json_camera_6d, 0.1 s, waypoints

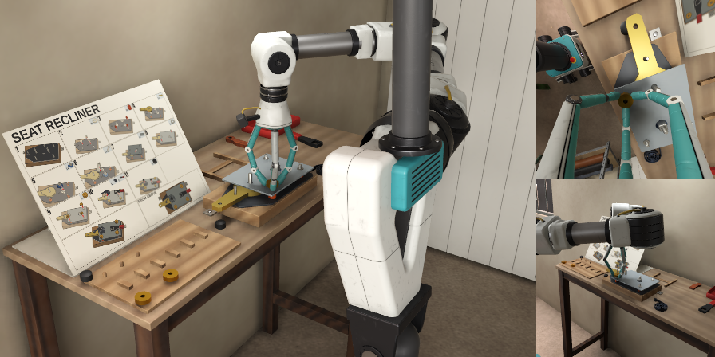R 10 10 1425, -1 89 45, -9 -45 89, 22, tips 0 -17 198, 15 9 198, -15 10 198. Base. Camera 708, 1 -90 -44
{"arm": {"position": [0.010, 0.010, 1.425], "rotation": [-0.996, 0.028, -0.082, -0.086, -0.447, 0.891], "gripper": 0.022, "thumb": [0.000, -0.017, 0.198], "index": [0.015, 0.009, 0.198], "middle": [-0.015, 0.010, 0.198]}, "base": [0.000, 0.000, 0.000]}

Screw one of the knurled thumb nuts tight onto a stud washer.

{"arm": {"position": [0.009, 0.009, 1.424], "rotation": [-0.707, -0.321, 0.631, 0.707, -0.311, 0.635], "gripper": 0.009, "thumb": [0.000, 0.000, 0.192], "index": [-0.007, -0.004, 0.189], "middle": [0.005, -0.006, 0.189]}, "base": [0.000, 0.000, 0.000]}
